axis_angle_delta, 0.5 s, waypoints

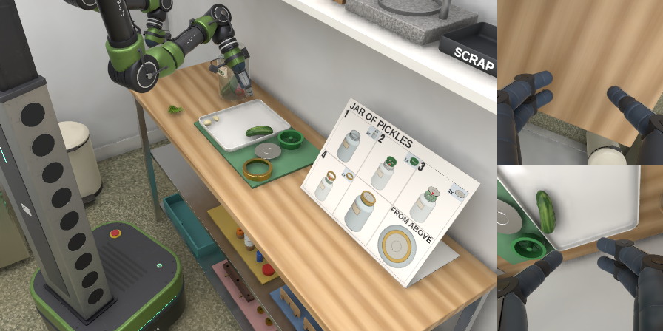R 505 -296 166, 31 -18 -93, 58 82 4, 38, tips 0 -28 145, 12 26 146, -12 27 146. L 559 165 78, 3 -27 -96, -100 3 -4, 60, tips 0 39 145, 12 -38 147, -12 -38 147. Base. Camera -541 -1151 934, 60 49 -63, 63 -78 -1

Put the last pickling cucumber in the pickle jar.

right position: -3.3 -5.3 -8.2; rotation: 0.51 0.84 -0.20 21.2; gripper: 3.8; thumb: 0.0 0.0 0.0; index: 0.0 0.0 0.0; middle: 0.0 0.0 0.0
left position: 0.0 0.0 0.0; gripper: 6.1; thumb: 0.0 0.0 0.0; index: 0.0 0.0 0.0; middle: 0.0 0.0 0.0
base: 0.0 0.0 0.0
